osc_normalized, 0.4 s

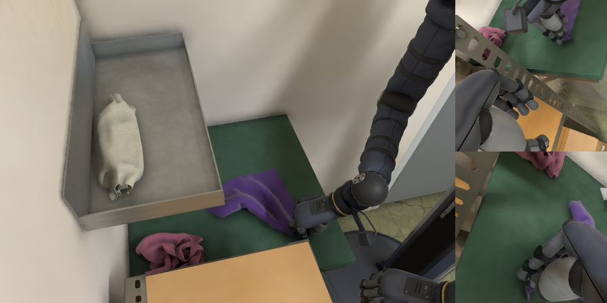R 419 -38 19, 0 0 -100, 94 -33 0, 0, tips 12 45 123, 21 44 123, 4 52 126, -12 47 122, -28 49 110. L 356 170 112, 0 0 -100, -67 74 -1, 34, tips 15 -22 124, 21 -71 125, 4 -72 125, -12 -72 122, -28 -74 109. Camera 713 286 818, -18 -62 -76, -96 28 -1

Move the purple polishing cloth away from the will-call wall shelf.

[-0.001, -0.006, 0.002, 0.000, 0.000, 0.000, 0.74, -0.013, -0.256, 0.091, 0.013, 0.180, 0.049, 0.000, 0.142, 0.024, 0.000, 0.099, 0.000, 0.003, 0.087, 0.000, 0.000, 0.000, 0.000, 0.000, 0.000, 0.000, 0.29, 0.000, 0.000, 0.000, 0.000, 0.000, 0.000, 0.000, 0.000, 0.000, 0.000, 0.000, 0.000, 0.000, 0.000, 0.000]
